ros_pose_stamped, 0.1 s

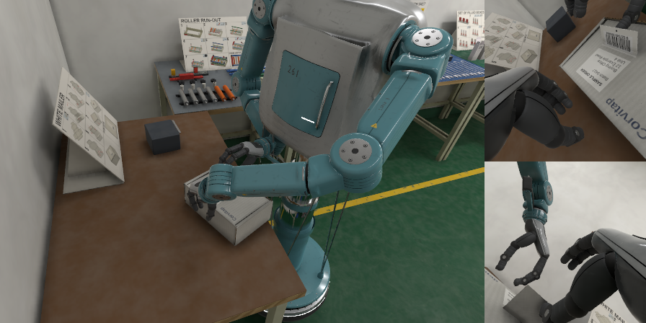R 323 -61 152, 88 -2 -47, 47 7 88, 67, tips 15 2 122, 21 84 125, 4 84 125. L 450 -7 103, -1 0 -100, 2 100 0, 33, tips 15 -23 125, 21 -71 125, 4 -71 125. Base. Camera 789 501 766, -53 -58 -62, -77 64 7
right_pose: {position: {x: 0.3229, y: -0.0609, z: 0.1517}, orientation: {x: 0.588, y: 0.626, z: 0.343, w: 0.380}}
right_gripper: {position: 0.0670}
right_thumb: {thumb_x: 0.0155, thumb_y: 0.0021, thumb_z: 0.1219}
right_index: {index_x: 0.0214, index_y: 0.0839, index_z: 0.1250}
right_middle: {middle_x: 0.0038, middle_y: 0.0842, middle_z: 0.1253}
left_pose: {position: {x: 0.4498, y: -0.0070, z: 0.1028}, orientation: {x: -0.008, y: -1.000, z: 0.002, w: 0.004}}
left_gripper: {position: 0.0333}
left_thumb: {thumb_x: 0.0151, thumb_y: -0.0225, thumb_z: 0.1247}
left_index: {index_x: 0.0209, index_y: -0.0707, index_z: 0.1251}
left_middle: {middle_x: 0.0042, middle_y: -0.0709, middle_z: 0.1255}
base: {forward: 0.0000, left: 0.0000, turn_left: 0.000}

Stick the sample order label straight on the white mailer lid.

right_pose: {position: {x: 0.3270, y: -0.1080, z: 0.1638}, orientation: {x: 0.588, y: 0.624, z: 0.344, w: 0.382}}
right_gripper: {position: 0.0671}
right_thumb: {thumb_x: 0.0145, thumb_y: 0.0030, thumb_z: 0.1229}
right_index: {index_x: 0.0214, index_y: 0.0843, index_z: 0.1250}
right_middle: {middle_x: 0.0038, middle_y: 0.0847, middle_z: 0.1253}
left_pose: {position: {x: 0.4498, y: -0.0070, z: 0.0938}, orientation: {x: -0.008, y: -1.000, z: 0.001, w: 0.003}}
left_gripper: {position: 0.0332}
left_thumb: {thumb_x: 0.0149, thumb_y: -0.0226, thumb_z: 0.1248}
left_index: {index_x: 0.0208, index_y: -0.0705, index_z: 0.1257}
left_middle: {middle_x: 0.0041, middle_y: -0.0703, middle_z: 0.1250}
base: {forward: -0.0001, left: 0.0000, turn_left: 0.000}
